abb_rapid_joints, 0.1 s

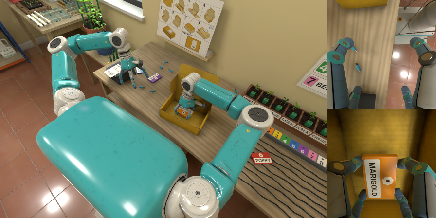R joints 96 32 -80 93 94 -83 -58, 447 -34 45, 0 0 -100, -76 65 0, 75, tips 0 -48 123, 40 0 123, 0 41 123, -46 0 123. L joints 73 80 -43 122 -68 90 -72, 382 253 165, -1 -26 -96, -71 -68 19, 122, tips 0 68 123, 67 0 123, 0 -67 123, -67 0 123. Torso joints 311. Base. Camera -51 -229 733, 51 34 -79, 59 -81 3
T_ROB_R: MoveAbsJ [95.9,31.7,-79.6,93.4,94.3,-83.4,-58.4], vmax, fine, tool0;
T_ROB_R: g_MoveTo 75.4;
T_ROB_R: Set_thumb [0.0,-47.6,123.0];
T_ROB_R: Set_index [40.0,0.0,122.9];
T_ROB_R: Set_middle [0.0,41.2,122.8];
T_ROB_R: Set_ring [-46.2,0.0,123.1];
T_ROB_L: MoveAbsJ [73.3,79.5,-43.3,122.0,-67.5,89.9,-72.1], vmax, fine, tool0;
T_ROB_L: g_MoveTo 121.8;
T_ROB_L: Set_thumb [0.0,67.8,122.8];
T_ROB_L: Set_index [67.0,0.0,122.9];
T_ROB_L: Set_middle [0.0,-67.4,123.1];
T_ROB_L: Set_ring [-67.1,0.0,123.0];
Set_torso [311.3];
Set_base [0.0,0.0,0.0];

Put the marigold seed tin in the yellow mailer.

T_ROB_R: MoveAbsJ [93.8,30.9,-80.8,93.2,91.8,-81.6,-58.1], vmax, fine, tool0;
T_ROB_R: g_MoveTo 60.8;
T_ROB_R: Set_thumb [0.0,-33.8,121.3];
T_ROB_R: Set_index [20.0,3.0,117.9];
T_ROB_R: Set_middle [-1.0,21.2,118.8];
T_ROB_R: Set_ring [-25.2,3.0,120.1];
T_ROB_L: g_MoveTo 122.0;
T_ROB_L: Set_thumb [0.0,68.5,122.8];
T_ROB_L: Set_index [67.1,0.0,122.8];
T_ROB_L: Set_middle [0.0,-67.5,123.1];
T_ROB_L: Set_ring [-67.2,0.0,122.9];
